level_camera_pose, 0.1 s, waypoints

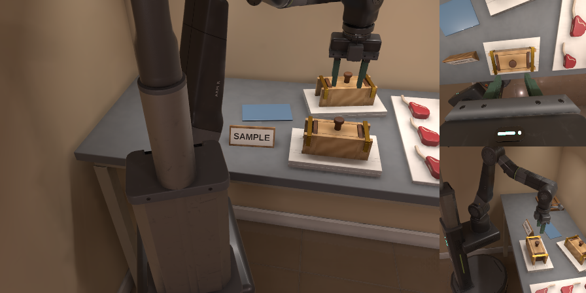R 305 464 822, 0 100 0, 97 0 -23, 50. Base. Camera 704, -3 63 78, 100 4 0
R576616455500600500597500477050 B500500500

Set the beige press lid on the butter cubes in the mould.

done
